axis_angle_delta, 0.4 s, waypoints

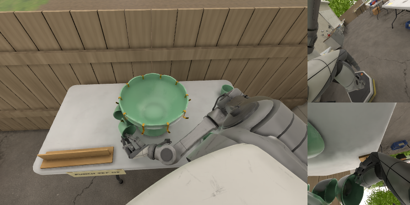R 437 -125 99, 97 17 18, 2 66 -75, 0, tips 17 43 134, 26 57 136, 7 56 135, -11 47 60. L 484 299 353, 0 0 -100, 93 -37 0, 21, tips 14 -25 134, 16 -76 135, 7 -47 80, -11 -43 71. Base. Head -38 50. Camera 115 -47 727, 50 -39 -77, -61 -79 0

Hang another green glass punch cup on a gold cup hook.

right position: 0.1 0.1 -0.2; rotation: -0.03 0.01 1.00 0.9; thumb: -0.4 1.8 -0.7; index: -0.3 -1.2 -0.5; middle: -0.1 -0.5 -0.3; ring: 0.0 0.0 0.0
left position: 0.0 0.0 0.0; gripper: 2.0; thumb: 0.0 0.1 0.0; index: 0.0 0.0 0.0; middle: 0.0 0.0 0.0; ring: 0.0 0.0 0.0
base: 0.0 0.0 0.0
